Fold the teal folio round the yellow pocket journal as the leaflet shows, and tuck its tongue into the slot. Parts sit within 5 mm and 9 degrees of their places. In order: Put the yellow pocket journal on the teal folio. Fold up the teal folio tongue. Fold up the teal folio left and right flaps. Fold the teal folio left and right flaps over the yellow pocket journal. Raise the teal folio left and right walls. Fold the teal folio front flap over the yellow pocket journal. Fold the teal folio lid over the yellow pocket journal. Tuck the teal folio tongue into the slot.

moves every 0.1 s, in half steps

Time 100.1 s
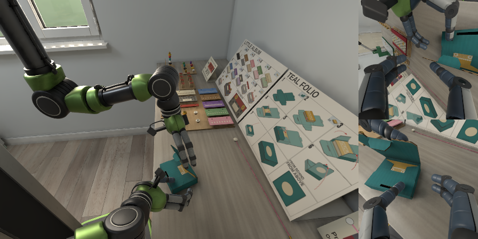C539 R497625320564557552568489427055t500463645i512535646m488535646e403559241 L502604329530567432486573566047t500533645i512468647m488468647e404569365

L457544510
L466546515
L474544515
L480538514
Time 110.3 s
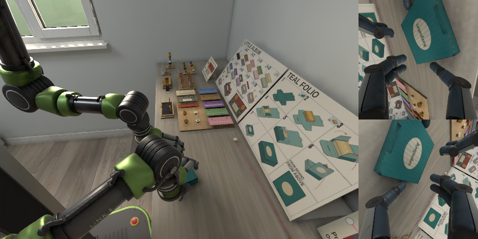C539 R505622328540570559529430565049t500467646i512532647m488532647e426567247 L493622353571571495431570517048t500533646i512468647m488468647e382566370

R506492484 L491492513
hold
L497496503
hold
hold
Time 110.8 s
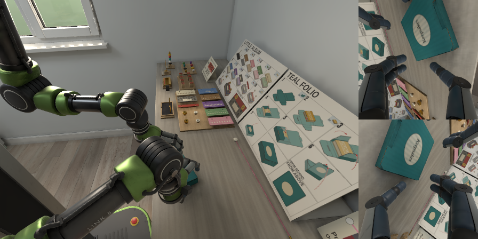C539 R506622326540570559529430565049t500466646i512532647m488532647e425567247 L492622354571571495431570517048t500533646i512468647m488468647e380566370

R498478490 L492478503
R496456483 L485456508
R495436475 L477436512
R495430472502502501500t500497500i500503500m500503500 L473430513498498499500t500504500i500496500m500496500
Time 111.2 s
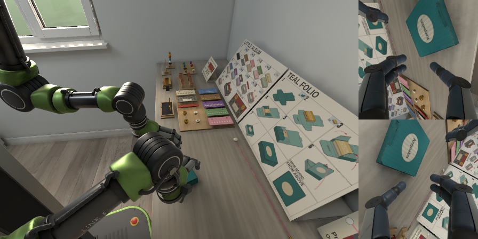C539 R506617324540570559529430565049t500466646i512532647m488532647e423566247 L491617355571570495431570517048t500533646i512468647m488468647e378565370

R492440469508512507500 L470440514490488499500
R489452470514524515500t500496500i500504500m500504500 L470452514480476499500
R489464470520534520500t500495500i500505500m500505500 L470464511473466498500t500505500i500495500m500495500
R489468470523538522500 L468470510469462497500
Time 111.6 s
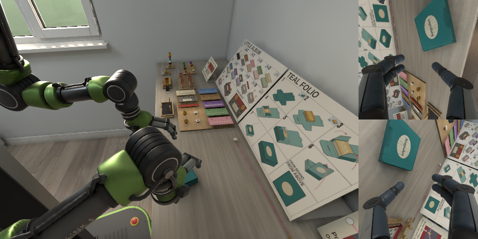C539 R505608319542569559541428556059t500461646i512537647m488537647e420565246 L486608357572570496430572502058t500538646i512463647m488463647e373564369

R488472468523540522500t500493500i500507500m500507500 L468472510469460497500t500507500i500493500m500493500
R488472468522540524500t500497500i500504500m500504500 L468472510467460495500t500503500i500496500m500496500
R488472468523540525500t500493500i500508500m500508500 L467472508467460495500t500508500i500492500m500492500
R488472468523540525500t500496500i500504500m500504500 L468472510467460495500t500504500i500496500m500496500
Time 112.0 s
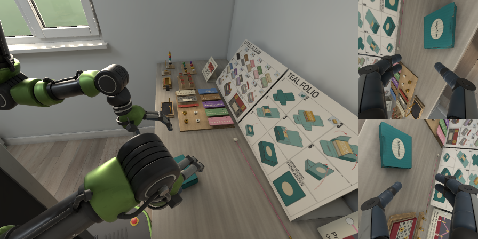C539 R503604314546568558560429536071t500456646i512543647m488543647e414564246 L481604359574568500434571475071t500545646i512456647m488457647e367561367

R488472468524540524500t500491500i500509500m500508500 L468472510466460497500t500509500i500492500m500491500
R486472470524540524500t500496500i500504500m500504500 L468472510466460497500t500504500i500496500m500496500
R486472470524540524500t500492500i500509500m500509500 L468470510466460497500t500508500i500491500m500491500
R488472468523540525500t500496500i500504500m500505500 L467472508467460495500t500504500i500495500m500496500
